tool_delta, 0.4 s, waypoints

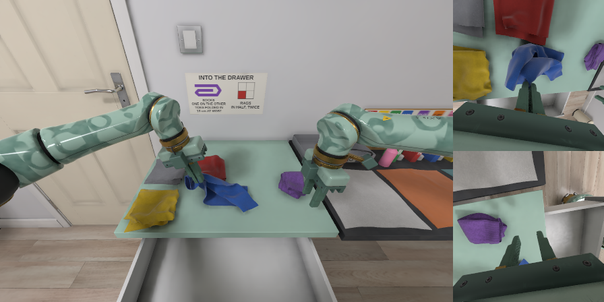R 229 365 314, -3 100 0, 6 0 -100, 34. L -81 344 364, 32 95 0, 94 -32 -9, 3. Base. Head 0 34. Camera 1214, 0 57 82, 100 0 0

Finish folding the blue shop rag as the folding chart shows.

R479494506500499500500 L497457527506503500499 B500500500 E500501
